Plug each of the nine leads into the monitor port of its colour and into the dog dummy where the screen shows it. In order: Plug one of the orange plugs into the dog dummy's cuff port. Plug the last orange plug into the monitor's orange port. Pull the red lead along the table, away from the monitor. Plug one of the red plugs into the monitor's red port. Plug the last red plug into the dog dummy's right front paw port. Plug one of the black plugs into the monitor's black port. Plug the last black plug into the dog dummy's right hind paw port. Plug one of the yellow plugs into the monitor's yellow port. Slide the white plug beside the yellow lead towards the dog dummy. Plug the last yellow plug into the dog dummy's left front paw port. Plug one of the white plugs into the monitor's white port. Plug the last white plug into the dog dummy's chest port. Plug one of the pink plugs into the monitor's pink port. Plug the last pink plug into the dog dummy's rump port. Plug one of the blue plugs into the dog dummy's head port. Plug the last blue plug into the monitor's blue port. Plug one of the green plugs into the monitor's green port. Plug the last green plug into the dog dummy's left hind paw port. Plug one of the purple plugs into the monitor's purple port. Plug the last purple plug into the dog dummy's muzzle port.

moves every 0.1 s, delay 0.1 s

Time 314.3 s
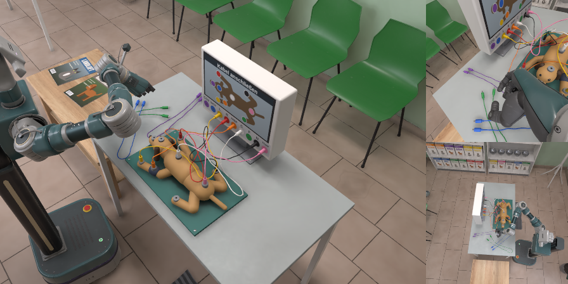C548 R429752557505575566588528461013t517527606i517567608m506543574r490540566l479539560e430705457

R478528525492486490500
R482536525491487491500
R485543525490489492500
R488547523490491493500
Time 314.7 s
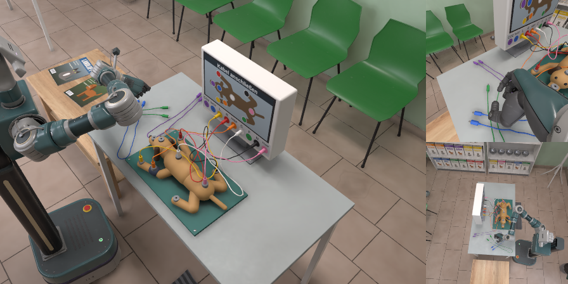C548 R420768568504583556597509478013t517527606i517567608m506543574r490540566l479539560e429708476

R488549521491492493500
R490547515493494495500
R493543509495496497500e496519524
R496534503
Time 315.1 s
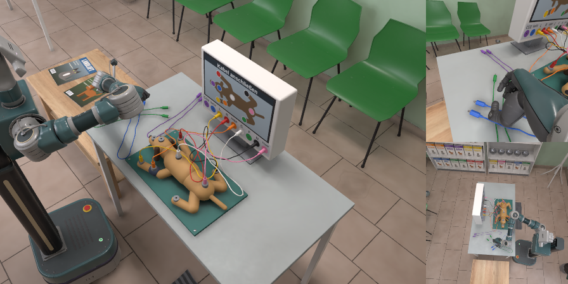C548 R417788575506588547599501487013t517527606i517567608m506543574r490540566l479539560e427717489

R498526500
R498516499
R499506500
hold
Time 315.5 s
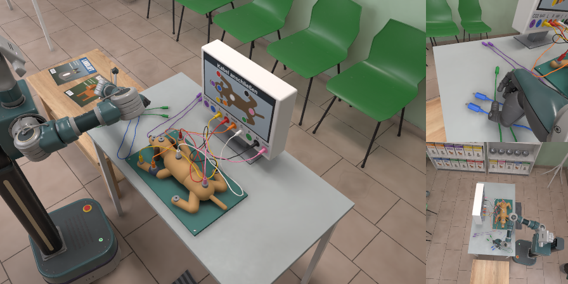C548 R417796575506588546599500487013t517527606i517567608m506543574r490540566l479539560e427721491

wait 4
R500500500
hold
R500500500
hold
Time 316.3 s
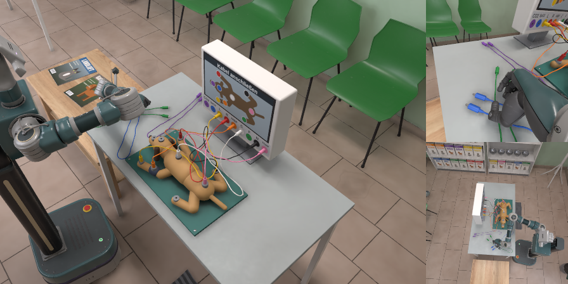C548 R417795575506588547599500487013t517527606i517567608m506543574r490540566l479539560e427721491

hold
R501502507500499499500
R504505515
R505509521500499500500
R505511522500499500500
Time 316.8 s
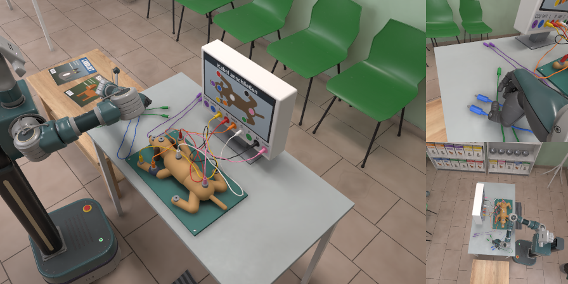C548 R418796578506588547599500488013t517527606i517567608m506543574r490540566l479539560e427722493

R504512515500499500500
R501511507
R499509501
R500506500
